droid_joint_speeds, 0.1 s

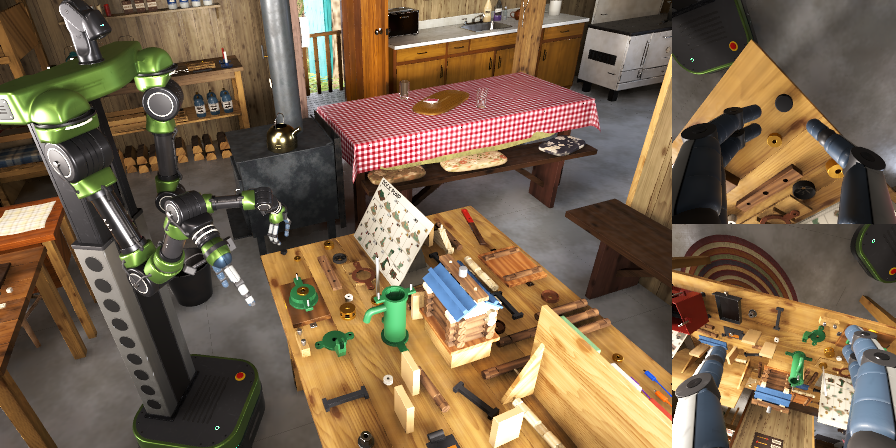R joints 17 13 134 -13 -95 -156, 522 -368 447, 29 1 -96, -69 69 -21, 126, tips 0 -75 146, 12 74 147, -12 74 147. L joints 19 -16 104 -33 -64 -121, 365 374 90, 0 0 -100, 35 94 0, 50, tips 0 34 146, 12 -33 147, -12 -33 147. Torso joints 794. Base. Camera 978 -1189 1190, -20 82 -54, 98 19 -7

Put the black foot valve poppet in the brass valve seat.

[0.00, 0.00, 0.00, 0.00, 0.00, 0.00, 0.00, 0.000, 0.000, 0.000, 0.000, 0.000, 0.000, 0.000, 0.000, 0.000, 0.00, 0.08, -0.39, -0.10, 0.26, 0.20, 0.60, 0.000, 0.000, 0.000, 0.000, 0.000, 0.000, 0.000, 0.000, 0.000, 0.000, 0.000, 0.000, 0.00]
